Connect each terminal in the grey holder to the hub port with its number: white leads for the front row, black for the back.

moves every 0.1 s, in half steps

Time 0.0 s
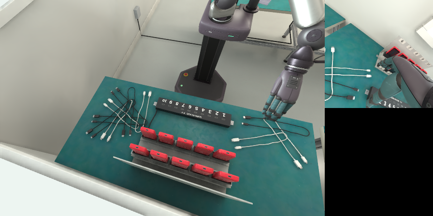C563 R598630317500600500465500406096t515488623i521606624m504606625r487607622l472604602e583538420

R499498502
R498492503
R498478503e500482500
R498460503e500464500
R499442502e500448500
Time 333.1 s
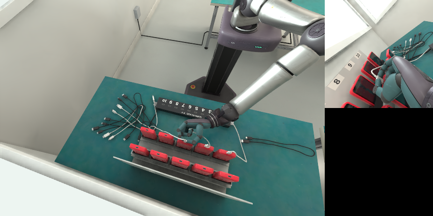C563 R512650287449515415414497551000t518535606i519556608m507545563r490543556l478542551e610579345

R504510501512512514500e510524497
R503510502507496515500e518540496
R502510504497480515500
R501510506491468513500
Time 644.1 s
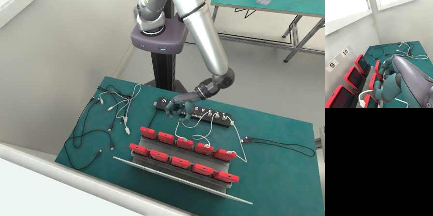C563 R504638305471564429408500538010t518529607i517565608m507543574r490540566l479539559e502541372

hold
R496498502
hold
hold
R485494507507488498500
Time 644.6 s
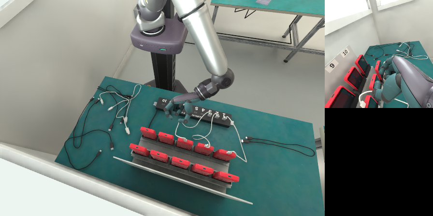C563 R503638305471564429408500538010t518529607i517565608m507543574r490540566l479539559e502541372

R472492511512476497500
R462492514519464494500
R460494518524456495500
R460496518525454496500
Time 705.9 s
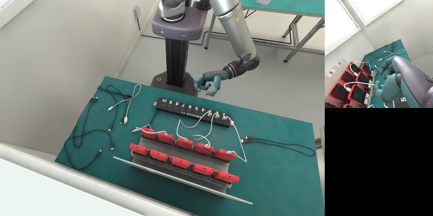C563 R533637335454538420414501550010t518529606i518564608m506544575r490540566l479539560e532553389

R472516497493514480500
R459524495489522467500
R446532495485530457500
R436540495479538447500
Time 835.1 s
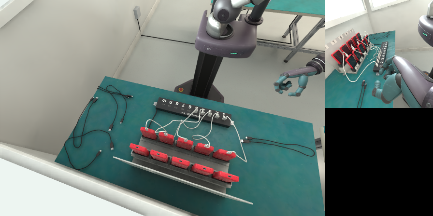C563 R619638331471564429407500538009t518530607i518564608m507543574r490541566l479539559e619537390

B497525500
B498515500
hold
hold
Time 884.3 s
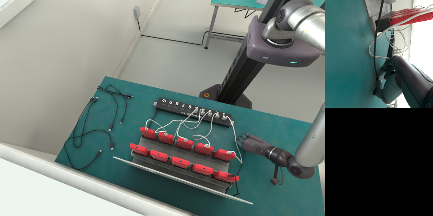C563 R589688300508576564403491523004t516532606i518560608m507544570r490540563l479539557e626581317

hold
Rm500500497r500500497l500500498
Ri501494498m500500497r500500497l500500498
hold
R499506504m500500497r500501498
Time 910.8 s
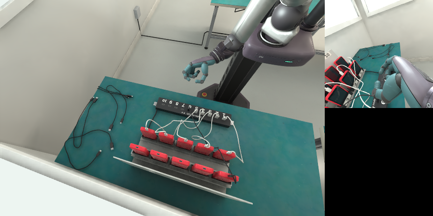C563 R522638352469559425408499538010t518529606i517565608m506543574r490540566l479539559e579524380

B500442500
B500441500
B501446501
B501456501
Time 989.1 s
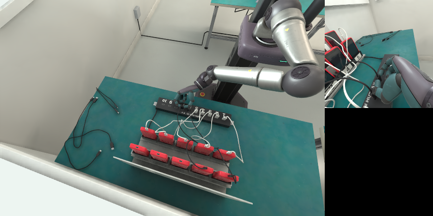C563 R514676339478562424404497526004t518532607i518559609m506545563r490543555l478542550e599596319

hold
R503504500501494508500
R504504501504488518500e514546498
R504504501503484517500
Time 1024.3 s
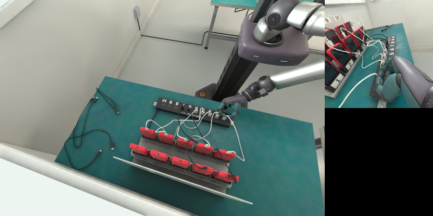C563 R566674323471564429408500538000t519540605i519554606m507544565r490540559l479540553e661577333

R511474535t498495501i499505502m500498504r500498503l500499505
R519462551t499494501i499506501m499499507r500500506l500499504
R522456558r500500505e518466526
R517466547m500501504l500500502e516474522
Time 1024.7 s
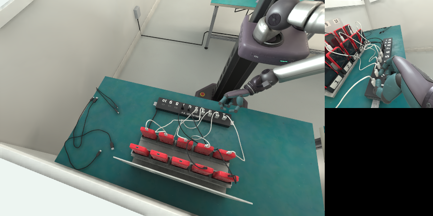C563 R569669330471564429408500538003t517534606i518561608m506543572r490540564l478539557e663573336

Rr500500502e512486514
Rm500501502l501500502
Rr500501501
hold
hold
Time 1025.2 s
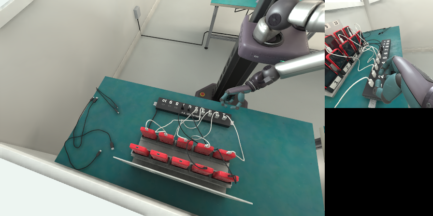C563 R570668332471564429408500538004t517533606i518561608m506544574r490540566l479539559e664571337

R501464508500508500500t500496500i499503500
R502430511500516500500
R504406515500526500500i500503500e553404601
R503404517500532500500i500501500
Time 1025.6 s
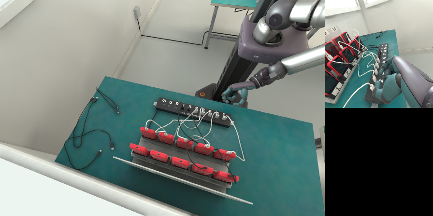C563 R570658334465564432411499546009t517530606i518564608m506544575r490540566l479539559e667562344

R506416512500532500500e594462629
R509432504498528499500e568468607
R510444500498524496500e511438573
R507452498498522496500e460408545
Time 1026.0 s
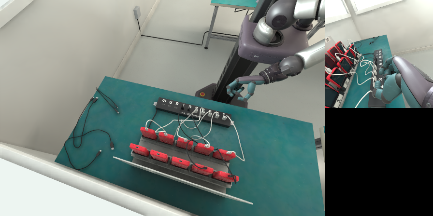C563 R571647334455564438419500558010t517529606i518565608m506544575r490540566l479539559e677555361

R503450502500526497500e419384532
R501446506500534500500e393376531
R501446508502536501500
R501462508503528500500
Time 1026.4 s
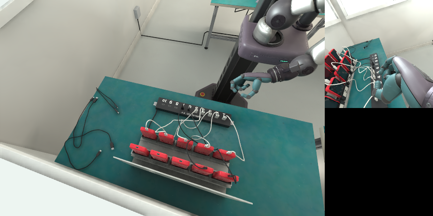C563 R571639335446564445429500570010t517529606i518565608m506544575r490540566l479539559e664537366

R501478506
hold
hold
hold
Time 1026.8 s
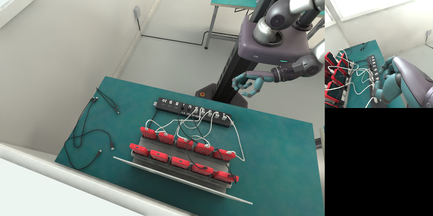C563 R571637335444565449432500574010t517529606i518565608m506544575r490540566l479539559e658532368

hold
B500499500
B501494500
B503486500
B505478500
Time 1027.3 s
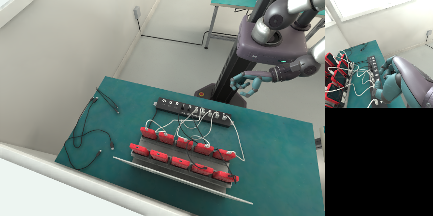C563 R568637336444565449432499574010t517529606i518565608m506544575r490540566l479539559e656532368

B506470500
B508462500
B509455500
B511448500
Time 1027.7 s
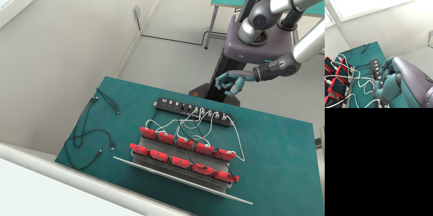C563 R551637337444565449432499574010t517529606i518565608m506544575r490540566l479539559e641532369

B512443500
B513438500
B514434500
B515430500
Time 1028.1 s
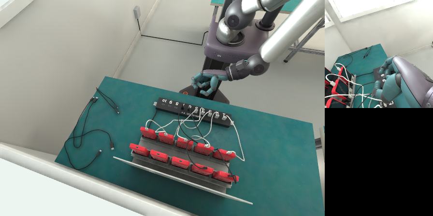C563 R525637339444565449432499574010t517529606i518565608m506544575r490540566l479539559e616532371

B515428501
B515426500
B515426500
B516426500
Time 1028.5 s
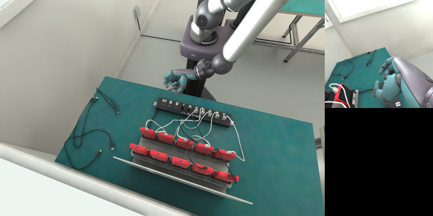C563 R494637342444565448432500573010t517529606i518565608m506544575r490540566l479539559e585532374

B515428500
B515430500
B514434500
B513438500
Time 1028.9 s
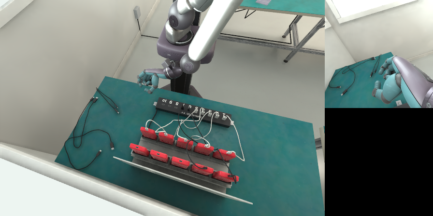C563 R465637344444565448432500573010t517529606i518565608m506544575r490540566l479539559e556532376

B512443500
B511448500
B509455500
B508462500
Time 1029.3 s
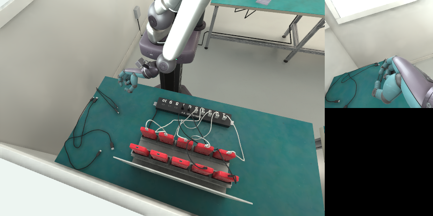C563 R444638346444565448432500573010t517529606i518565608m506544575r490540566l479539559e534532378

B506470501
B505478501
B503486500
hold
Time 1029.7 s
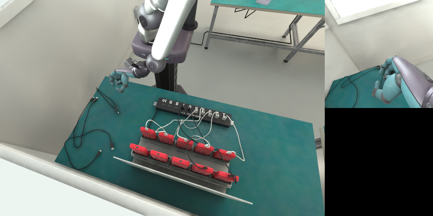C563 R436637346444565448432500573010t517529606i518565608m506544575r490540566l479539559e524532379

hold
hold
hold
hold
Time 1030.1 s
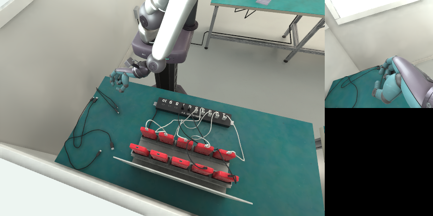C563 R436637346444565448432499573010t517529606i518565608m506544575r490540566l479539559e523532379

hold
R496484502502488494500
R493472502504478488500
R489468502504466481500
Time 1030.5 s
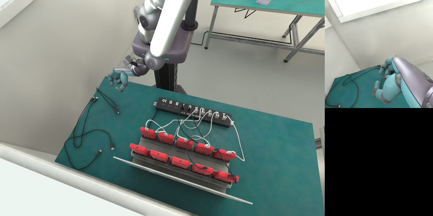C563 R436635346449567446428501569010t517529606i518565608m506544575r490540566l479539559e521529382

R486476502507458478500
R488484499508454476500
R488488496511452476500
R489490494512452477500e421454564
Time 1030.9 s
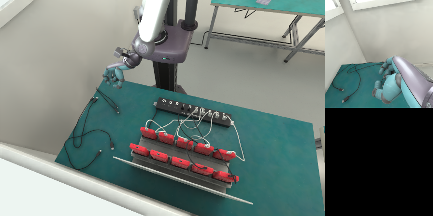C563 R435633345472575440414508551010t517529606i518565608m506544575r490540566l479539559e511520392

R486492495514450478500
R486492492514450481500
R484494491516450482500
R484494488516450482500
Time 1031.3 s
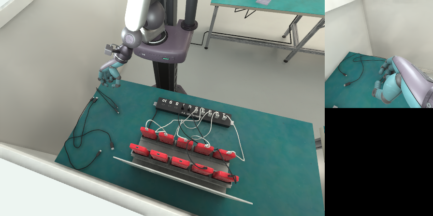C563 R434632344496581442405515528010t517529606i518565608m506544575r490540566l479539559e498514401

R483496485517452483500
R485496484517450483500e524512463
R484496481518450486500e539520440
R484496481519450487500e527522433
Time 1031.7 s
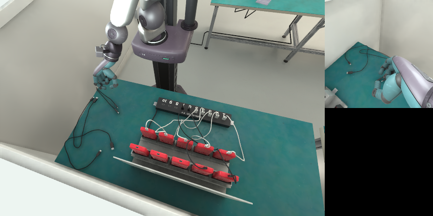C563 R433632341517586451403522504010t517529606i518565608m506544575r490540566l479539559e498515398

R484496481521450488500e505518436
R484498481521450488500e491516438
R486500482522450491500e482516440
R484502481520450493500
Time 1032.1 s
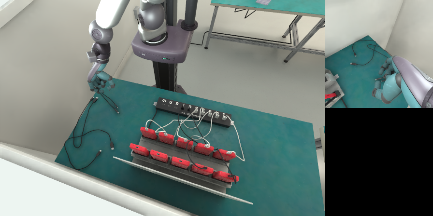C563 R431632339533589468406528482010t517529606i518565608m506544575r490540566l479539559e499517389

R487502481522450494500
R487502478522448494500
R487502478521448495500
R488504476522448497500
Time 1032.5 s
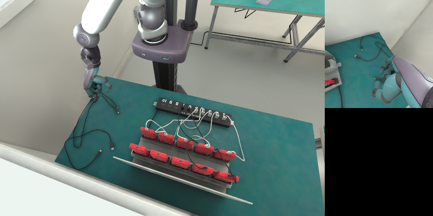C563 R430632336541590488414534461010t517529606i518565608m506544575r490540566l479539559e495520380

R489504477521450498500
R491504476520450500500e485526447
R491506476519450501500
R491506476519448501500
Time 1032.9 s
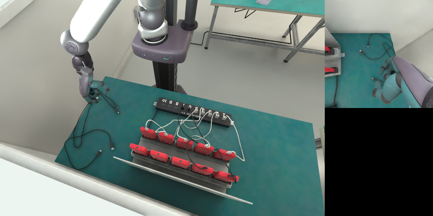C563 R428633333542590509427539444010t517529606i518565608m506544575r490540566l479539559e492524372

R491506476519448504500
R491506476519448504500
R491508476518448506500
R491508476517448507500
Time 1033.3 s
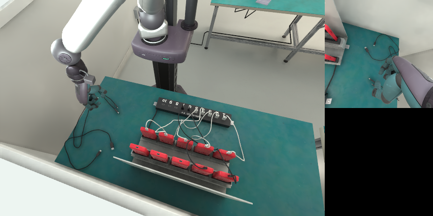C563 R426634329534589529444544430010t517529606i518565608m506544575r490540566l479539559e490527366

R492508474516448509500
R492508474516448509500e497524470
R492510474513448509500e499524472
R492510474513448509500
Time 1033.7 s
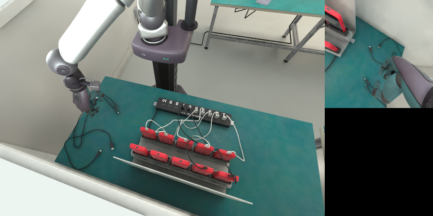C563 R425636326520588544462548421010t517529606i518565608m506544575r490540566l479539559e489531361

R493510475512448511500
R493510475512446511500
R492512474509446512500
R492512474508446513500
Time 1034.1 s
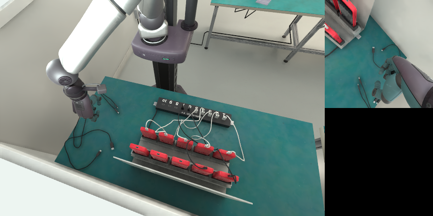C563 R423637322502585552482551416010t517529606i518565608m506544575r490540566l479539559e488533358

R490514473506446512500
R491514471505446514500
R491516471503446512500e499510487
R491516471502446514500
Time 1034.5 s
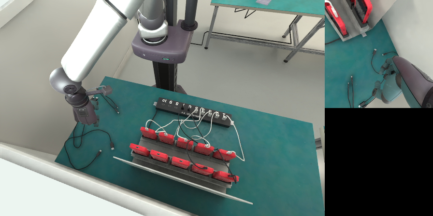C563 R421640318481583552503553416010t517529606i518565608m506544575r490540566l479539559e487535357

R489516472501446513500
R487518471499446512500
R485520469497446510500
R484522468494446508500
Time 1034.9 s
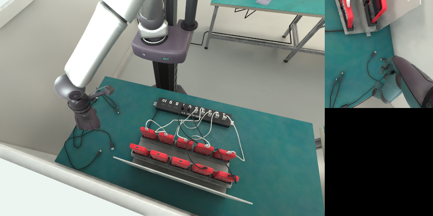C563 R418643312462582544523554419010t517529606i518565608m506544575r490540566l479539559e486535356

R483524465492446507500
R480526460490446503500
R476530458487446501500
R473534453485448494500e420512494
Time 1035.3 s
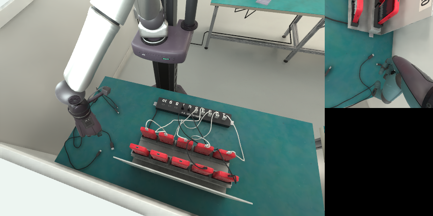C563 R415647305451583527544551426010t517529606i518565608m506544575r490540566l479539559e479535356

R470540450482450487500
R464544444481454479500
R461548442481460471500
R459550440483468463500
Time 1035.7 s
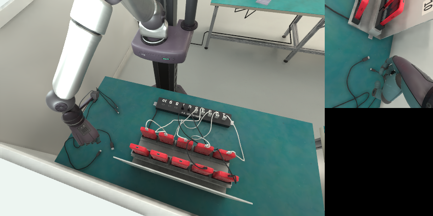C563 R410654296455589509566539436010t517529606i518565608m506544575r490540566l479539559e464539354

R459552440483474455500
R461552444487480451500
R464552448489484447500
R466552455493488445500
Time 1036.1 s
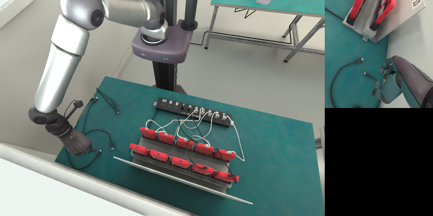C563 R405663287479598499580517442010t517529606i518565608m506544575r490540566l479539559e445553351

R468554462496490445500
R474564468497492450500
R477570473499494457500
R486556482499496472500
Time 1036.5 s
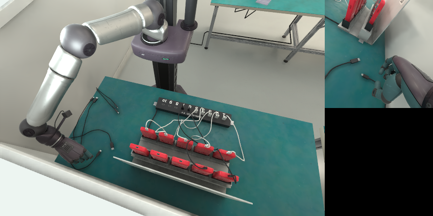C563 R402672281504600498584495445010t517529606i518565608m506544575r490540566l479539559e429575349

R493536492
hold
hold
hold
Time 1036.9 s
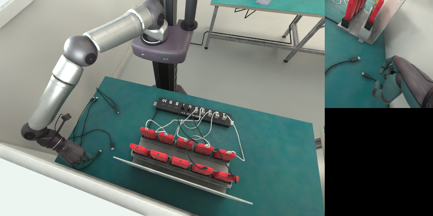C563 R402675280509600497584491446010t517529606i518565608m506544575r490540566l479539559e426585349

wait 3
R502496501
R504496501
hold
hold
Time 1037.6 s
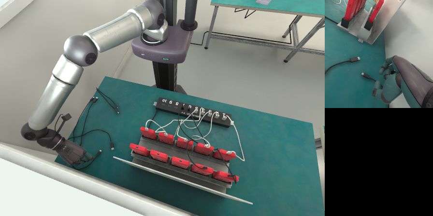C563 R402675280509600497583491446010t517529606i518565608m506544575r490540566l479539559e426585349

hold
hold
R515520506500498500500
R528542509500494500500e510516490
R537564510e515524486
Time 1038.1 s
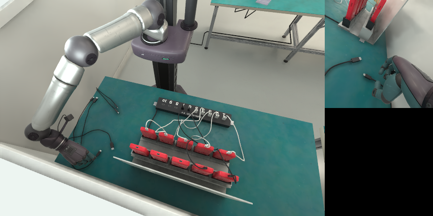C563 R404679281509600497584491447010t517529606i518565608m506544575r490540566l479539559e426585349

R534572510499494502500
R524566508
R515554506
R508534503
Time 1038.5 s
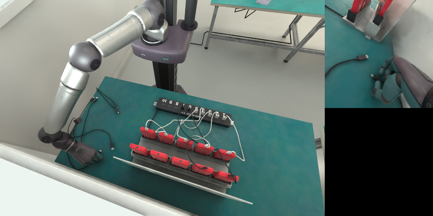C563 R408688282508600497585492449010t517529606i518565608m506544575r490540566l479539559e428590347

hold
R503506502
Rt500504501i500495500
hold
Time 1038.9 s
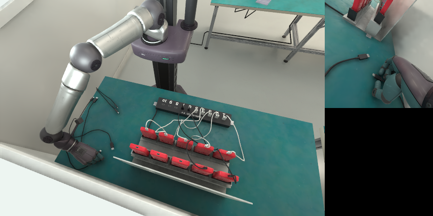C563 R407689282508600497585492449007t517530605i518562608m506544575r490540566l479539559e428591347

Ri500495500
R504506501500500497500i501495500
Rt500503501i501495500
Rt500503501i501495500
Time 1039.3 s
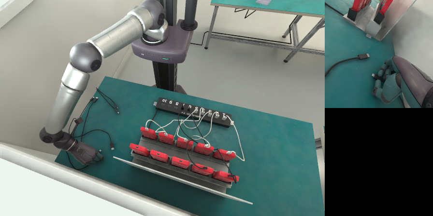C563 R407689282508600497585491448003t517532606i519557608m506544574r490540566l479539559e427591347

Rt500501500i500498499m500500499
Rt501506498i501495496m500500497r500500497l500500498
Rt501510495i502491493
Rt501510496i502490494m500500497r500500497l501500497
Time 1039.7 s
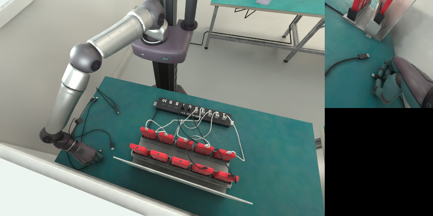C563 R407689282508600497585491449001t518534605i520556607m506544572r490540564l479539558e427591347

Rt501510496i502489495m500500497r500500497
Rm500500497l501501497
Ri499489494m500500497r500500497
Rm500500497r500500497l500500498
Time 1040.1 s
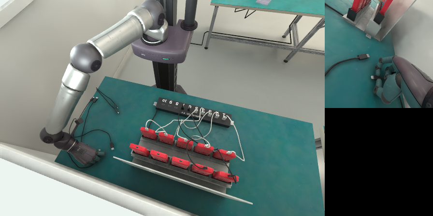C563 R408689282509600497585491449000t517535605i526555607m506544568r491540560l479540554e427591347

Rt503509496m500500497l500500498
Rm500500497r499501497l500500498
hold
R503502502t504509496m500501497l500501499
R503494502
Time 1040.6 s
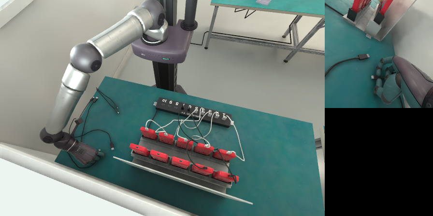C563 R408689282509600497585491449000t517535605i525555608m506544564r490541557l479540552e427591347

R503484502i496489493r500501499l500501499
R503476502
R502468501
R502462501t504510495r500501499
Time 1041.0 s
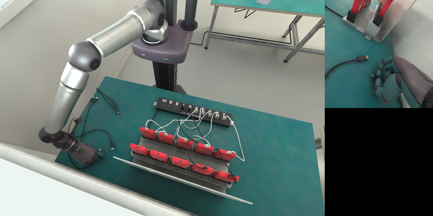C563 R408687282509600497585491449000t518536605i523555609m506545563r490542556l478541551e428589347

R502458501
R500466503
hold
hold
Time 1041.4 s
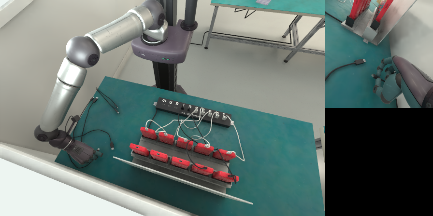C563 R408682282509600497585491449000t519536605i523556609m506545563r490542556l478541551e428585348

hold
hold
R502518501t503509496i498488491r500501500l500501500
R502534501
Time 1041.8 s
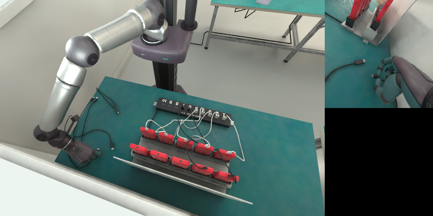C563 R408682282509600497585491449000t519536605i522556609m506545563r490543556l478541551e428585348

R502544501
R502538501500500503500
R500526503t503509497i500489492
Rt502507498i500491494
